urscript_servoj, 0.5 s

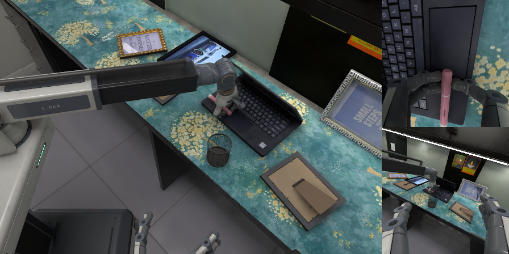R joints 25 98 37 78 -89 -10, 574 -148 344, 46 87 -20, 87 -38 31, 126, tips 0 -75 146, 12 74 147, -12 74 147. L joints 17 84 267 -4 -74 25, 741 394 20, 15 11 -98, -75 -64 -19, 13, tips 0 17 128, 12 -13 130, -12 -13 130. Torso joints 671. Camera 597 -303 908, 0 57 -82, 100 0 0
servoj([0.4304, 1.7104, 0.037, 1.3587, -1.5452, -0.1799]) # right
rq_move(0) # right
set_thumb([0.000, -0.075, 0.146]) # right
set_index([0.012, 0.074, 0.147]) # right
set_middle([-0.012, 0.074, 0.147]) # right
servoj([0.2912, 1.4684, 0.267, -0.0701, -1.2941, 0.4278]) # left
rq_move(229) # left
set_thumb([0.000, 0.017, 0.128]) # left
set_index([0.012, -0.013, 0.130]) # left
set_middle([-0.012, -0.013, 0.130]) # left
set_torso([0.671])

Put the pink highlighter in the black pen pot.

servoj([0.2930, 1.4910, 0.260, -0.0526, -1.3040, 0.4239]) # left
rq_move(255) # left
set_thumb([0.000, 0.014, 0.128]) # left
set_index([0.012, -0.010, 0.129]) # left
set_middle([-0.012, -0.010, 0.129]) # left
